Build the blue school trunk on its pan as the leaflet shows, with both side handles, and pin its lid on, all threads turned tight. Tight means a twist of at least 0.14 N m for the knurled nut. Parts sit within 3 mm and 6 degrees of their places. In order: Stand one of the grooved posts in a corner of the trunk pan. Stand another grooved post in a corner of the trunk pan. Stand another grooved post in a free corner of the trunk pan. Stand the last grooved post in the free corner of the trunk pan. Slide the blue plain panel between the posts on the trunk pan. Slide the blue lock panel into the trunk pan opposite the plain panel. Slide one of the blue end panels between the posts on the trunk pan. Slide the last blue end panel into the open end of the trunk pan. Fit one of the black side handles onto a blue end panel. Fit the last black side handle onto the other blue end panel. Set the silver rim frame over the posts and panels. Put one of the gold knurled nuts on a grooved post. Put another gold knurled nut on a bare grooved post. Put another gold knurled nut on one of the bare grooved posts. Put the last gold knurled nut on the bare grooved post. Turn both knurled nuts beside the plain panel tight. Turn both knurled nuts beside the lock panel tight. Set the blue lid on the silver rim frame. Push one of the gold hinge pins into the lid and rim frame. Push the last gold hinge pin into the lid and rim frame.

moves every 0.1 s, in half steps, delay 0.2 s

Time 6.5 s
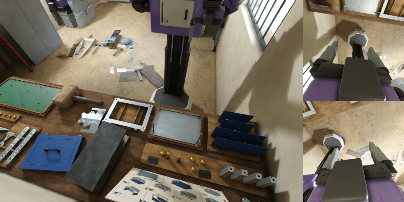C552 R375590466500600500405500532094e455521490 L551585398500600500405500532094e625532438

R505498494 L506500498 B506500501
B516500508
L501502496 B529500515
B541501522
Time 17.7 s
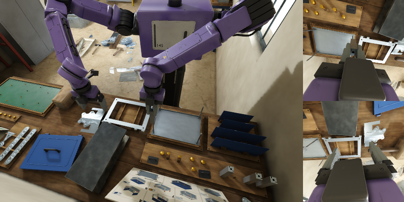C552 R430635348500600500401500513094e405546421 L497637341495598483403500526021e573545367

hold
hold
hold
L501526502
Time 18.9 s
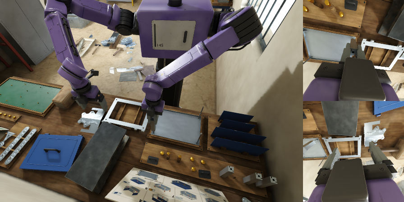C552 R430635348500600500401500513094e405546421 L497658341496599483403500526021e567554363

L500544500
L501522502
hold
hold
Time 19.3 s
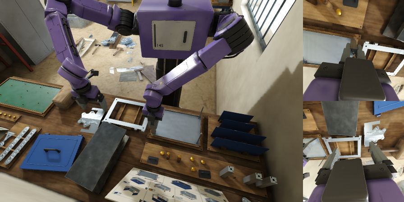C552 R430635348500600500401500513094e405546421 L497668341496599483403500526021e564561362

hold
L500502500500500500525
hold
hold
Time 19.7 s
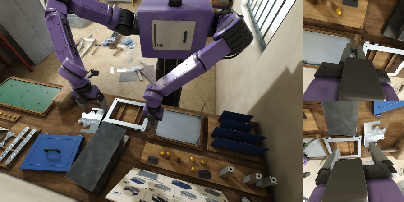C552 R430635348500600500401500513094e405546421 L497668341495598483403500526022e564561362

hold
L502478499
L502438499e520466504
L515412489502516499500e548458500
L540412473505546496500e584472489
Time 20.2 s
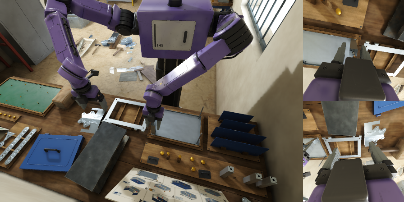C552 R430635348500600500401500513094e405546421 L497668341495598483403500526046e564561362

L573434452506570494500e615496479
L604460430506580494500e635518477
L627482417505576496500e643532483
L638494410504568499500e640538493
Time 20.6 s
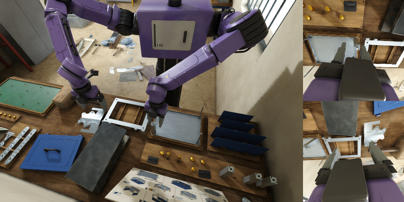C552 R430635349500600500401500513094e405546421 L502655338494599486410501543046e574556361

L641502409502560499500e628544501
L641506409502556499500e616546509
L641512409502554499500e602550513
L641514407502554499500e586550515
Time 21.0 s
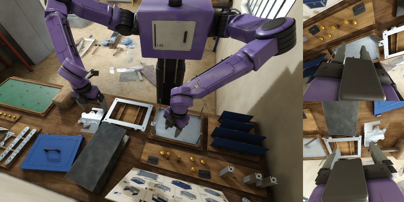C552 R430635348500600500401500513094e405546421 L522653325490599491433500574046e597561359

L641514407500554500500e572548516
L641516407500554500500e557550514
L640518409499558502500e546550513
L640520409499562502500e530552510
